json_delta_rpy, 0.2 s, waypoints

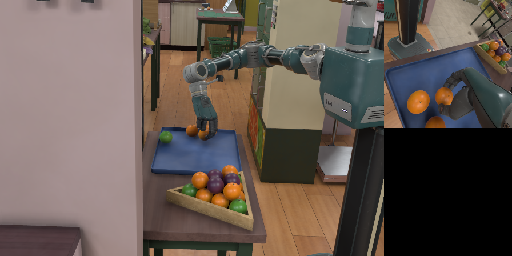R 403 -324 811, 2 -20 -98, -17 96 -21, 39, tips 15 18 124, 24 71 125, 7 72 125, -10 40 63, -21 39 57. Camera 973 1044 1419, -33 -87 -37, -94 34 3

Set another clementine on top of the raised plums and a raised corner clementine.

{"arm": {"position": {"x": 6.1, "y": 16.5, "z": 24.9}, "grip": 0.25, "thumb": {"thumb_x": 0.6, "thumb_y": 8.6, "thumb_z": -1.0}, "index": {"index_x": -0.2, "index_y": -4.3, "index_z": -0.9}, "middle": {"middle_x": -0.1, "middle_y": -4.0, "middle_z": -0.9}, "ring": {"ring_x": 0.0, "ring_y": 0.0, "ring_z": -2.8}, "little": {"little_x": 1.0, "little_y": 0.0, "little_z": -2.4}}}
